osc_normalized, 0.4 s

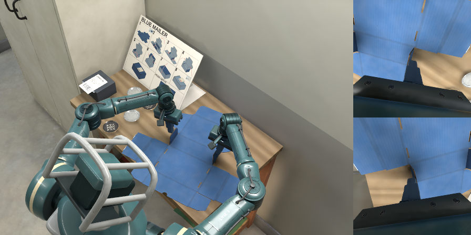R 591 -120 76, 1 13 -99, 0 99 13, 0. L 589 108 76, 0 -12 -99, -1 99 -12, 0. Base. Camera -268 -408 1340, 56 32 -76, 49 -87 0

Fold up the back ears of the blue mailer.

[0.002, 0.191, -0.091, 0.193, -0.006, 0.000, 1.00, 0.001, -0.194, -0.097, -0.192, 0.003, -0.002, 0.99, 0.000, 0.000, 0.000]
